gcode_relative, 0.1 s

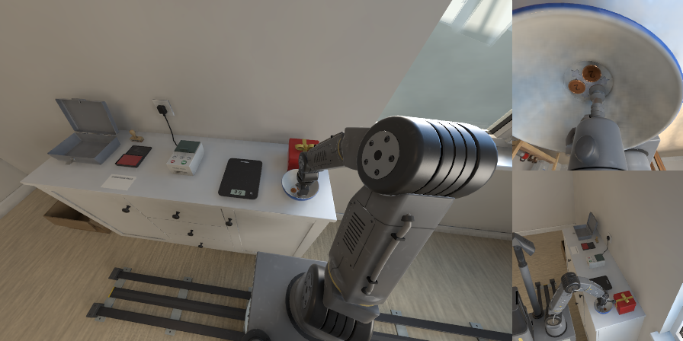R 425 32 12, 0 0 -100, 0 -100 0, 40. Base. Head 8 50. Camera 16 162 628, 64 9 -77, 14 -99 0

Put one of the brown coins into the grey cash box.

G91 G1 X-0.1 Y-0.1 Z-0.6
